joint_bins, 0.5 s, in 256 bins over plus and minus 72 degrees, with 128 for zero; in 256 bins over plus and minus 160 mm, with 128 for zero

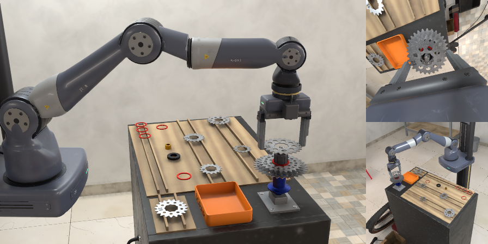R joints 3 64 26 0 91 75, 709 -36 172, -1 0 -100, 98 21 -1, 97. Torso joints 583. Base. Camera 508 -1065 624, -4 93 -36, 100 4 -1

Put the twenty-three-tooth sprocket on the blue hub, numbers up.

128 129 130 128 126 128 202 128 128 128 128
